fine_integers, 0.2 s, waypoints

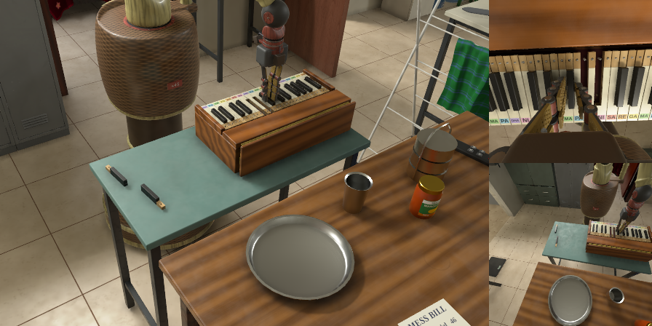R 520 180 136, 1 0 -100, -1 -100 0, 17. Base. Camera 1565 -721 975, -61 47 -64, 59 81 4
52036,18035,13635,31403,-165,84,1653,0,0,0

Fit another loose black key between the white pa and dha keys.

52152,17697,14838,31390,-165,62,1952,5,13,0
